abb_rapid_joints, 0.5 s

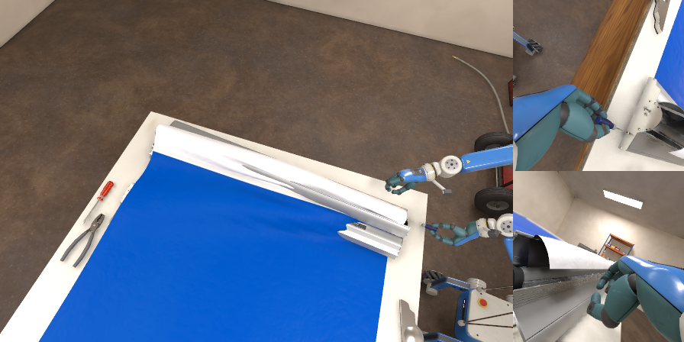R joints 69 30 -77 46 -22 4 120, 826 -47 67, 39 44 -81, 79 28 54, 2, tips 18 34 106, 18 60 108, 7 43 74. L joints 27 -1 -38 90 156 86 26, 629 1 24, 98 -7 -17, 13 -41 90, 8, tips 15 -36 124, 24 -60 125, 7 -57 125. Torso joints 662. Base. Camera 1073 708 1161, 19 -49 -85, -91 -41 4
T_ROB_R: MoveAbsJ [68.9,30.3,-76.9,46.2,-21.6,4.3,119.9], vmax, fine, tool0;
T_ROB_R: g_MoveTo 2.4;
T_ROB_R: Set_thumb [17.9,34.2,106.5];
T_ROB_R: Set_index [18.3,59.8,108.1];
T_ROB_R: Set_middle [6.5,43.3,73.7];
T_ROB_L: MoveAbsJ [27.1,-0.9,-37.6,90.5,156.1,86.1,25.6], vmax, fine, tool0;
T_ROB_L: g_MoveTo 7.7;
T_ROB_L: Set_thumb [15.4,-35.8,124.1];
T_ROB_L: Set_index [24.2,-59.8,124.8];
T_ROB_L: Set_middle [6.8,-57.2,125.2];
Set_torso [662.2];
Set_base [0.0,0.0,0.0];

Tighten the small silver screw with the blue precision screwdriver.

T_ROB_R: MoveAbsJ [68.9,30.3,-76.9,46.2,-21.7,4.3,119.8], vmax, fine, tool0;
T_ROB_R: Set_thumb [17.9,33.6,106.0];
T_ROB_R: Set_index [18.3,60.0,108.3];
T_ROB_R: Set_middle [6.5,43.3,73.9];
T_ROB_L: MoveAbsJ [36.4,-1.3,-50.5,76.0,145.0,98.5,14.9], vmax, fine, tool0;
T_ROB_L: g_MoveTo 0.0;
T_ROB_L: Set_thumb [16.7,-41.3,122.5];
T_ROB_L: Set_index [23.3,-55.4,123.4];
T_ROB_L: Set_middle [6.8,-56.2,124.8];
